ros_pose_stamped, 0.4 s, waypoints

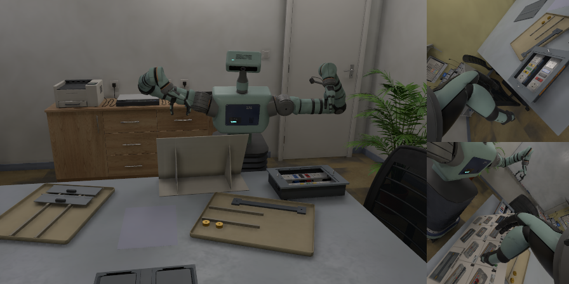R 400 -326 348, 0 0 -100, 0 100 0, 57, tips 13 5 105, 18 74 105, 3 74 105. L 331 404 346, 0 0 -100, -100 0 0, 38, tips 13 -4 104, 13 -74 105, 5 -36 62. Base. Camera 2047 -226 742, -95 3 -31, 3 100 0
right_pose: {position: {x: 0.4003, y: -0.3263, z: 0.3482}, orientation: {x: -0.001, y: 1.000, z: 0.000, w: 0.000}}
right_gripper: {position: 0.0570}
right_thumb: {thumb_x: 0.0128, thumb_y: 0.0046, thumb_z: 0.1046}
right_index: {index_x: 0.0176, index_y: 0.0742, index_z: 0.1055}
right_middle: {middle_x: 0.0029, middle_y: 0.0742, middle_z: 0.1054}
left_pose: {position: {x: 0.3307, y: 0.4039, z: 0.3461}, orientation: {x: 0.707, y: -0.708, z: -0.001, w: 0.000}}
left_gripper: {position: 0.0385}
left_thumb: {thumb_x: 0.0127, thumb_y: -0.0042, thumb_z: 0.1044}
left_index: {index_x: 0.0128, index_y: -0.0744, index_z: 0.1053}
left_middle: {middle_x: 0.0051, middle_y: -0.0362, middle_z: 0.0623}
base: {forward: 0.0000, left: 0.0000, turn_left: 0.000}

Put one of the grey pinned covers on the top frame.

right_pose: {position: {x: 0.3994, y: -0.3275, z: 0.3487}, orientation: {x: -0.006, y: 1.000, z: 0.001, w: 0.000}}
right_gripper: {position: 0.0567}
right_thumb: {thumb_x: 0.0127, thumb_y: 0.0049, thumb_z: 0.1046}
right_index: {index_x: 0.0176, index_y: 0.0755, index_z: 0.1054}
right_middle: {middle_x: 0.0029, middle_y: 0.0746, middle_z: 0.1054}
left_pose: {position: {x: 0.3300, y: 0.4034, z: 0.3465}, orientation: {x: 0.704, y: -0.710, z: -0.002, w: 0.000}}
left_gripper: {position: 0.0394}
left_thumb: {thumb_x: 0.0127, thumb_y: -0.0040, thumb_z: 0.1043}
left_index: {index_x: 0.0128, index_y: -0.0737, index_z: 0.1053}
left_middle: {middle_x: 0.0052, middle_y: -0.0365, middle_z: 0.0618}
base: {forward: 0.0301, left: -0.1158, turn_left: -0.099}
